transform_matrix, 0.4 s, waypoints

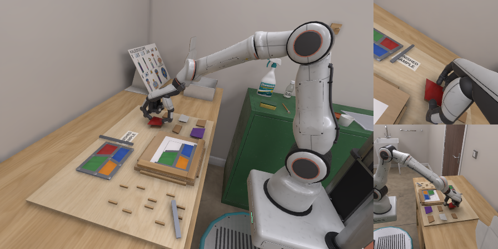R 649 -176 35, 0 12 -99, 100 -2 -1, 29, tips 22 31 159, 23 101 157, 9 62 99, -14 58 88, -30 57 80. Base. Camera 391 541 484, 13 -85 -51, -97 -22 12
matrix: 0.018 1.000 -0.004 0.649 0.993 -0.017 0.117 -0.176 0.117 -0.006 -0.993 0.035; gripper: 0.029; thumb: 0.022 0.031 0.159; index: 0.023 0.101 0.157; middle: 0.009 0.062 0.099; ring: -0.014 0.058 0.088; little: -0.030 0.057 0.080
base: 0.000 0.000 0.000

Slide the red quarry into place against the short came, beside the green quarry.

matrix: 0.018 1.000 -0.005 0.649 0.993 -0.017 0.119 -0.175 0.118 -0.007 -0.993 0.044; gripper: 0.013; thumb: 0.024 0.039 0.156; index: 0.024 0.094 0.155; middle: 0.009 0.063 0.095; ring: -0.014 0.060 0.084; little: -0.030 0.058 0.077
